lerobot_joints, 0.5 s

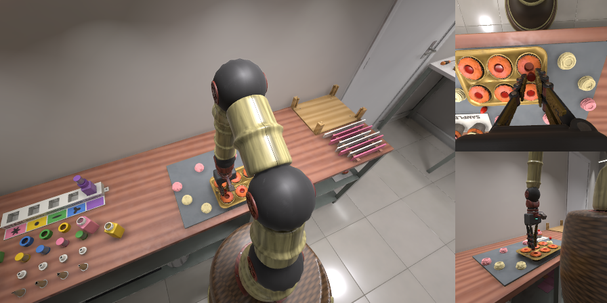R joints 19 18 42 110 1 9 -5, 407 -130 102, 1 0 -100, 26 97 0, 20. Torso joints 422. Camera 35 144 1044, 47 -37 -80, -61 -79 0
{"j1.pos": 19.3, "j2.pos": 17.7, "j3.pos": 42.4, "j4.pos": 110.3, "j5.pos": 1.2, "j6.pos": 9.1, "j7.pos": -5.5, "grip.pos": 15, "t1.pos": 421.6}

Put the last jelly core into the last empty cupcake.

{"j1.pos": 20.0, "j2.pos": 17.3, "j3.pos": 43.4, "j4.pos": 111.5, "j5.pos": 0.2, "j6.pos": 7.6, "j7.pos": -5.3, "grip.pos": 15, "t1.pos": 421.6}
